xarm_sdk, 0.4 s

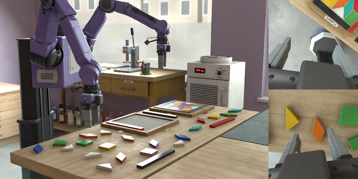R 346 -396 63, 1 0 -100, -12 -99 -1, 60. L 530 295 224, 0 0 -100, 0 -100 0, 94. Base. Camera 832 -1747 445, -22 96 -17, 98 22 -1
right.set_servo_cartesian([346.4, -395.6, 62.9, -179.7, -0.3, -7.0])
right.set_gripper_position(540)
left.set_servo_cartesian([529.6, 294.5, 223.9, 179.9, 0.1, 0.0])
left.set_gripper_position(850)
base.move(0.0, 0.0, 0.0)

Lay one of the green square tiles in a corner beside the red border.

right.set_servo_cartesian([274.9, -485.9, 57.3, -179.9, 0.1, 6.6])
left.set_servo_cartesian([529.5, 294.3, 223.9, 180.0, 0.0, 0.0])
base.move(0.2, 0.0, 0.0)
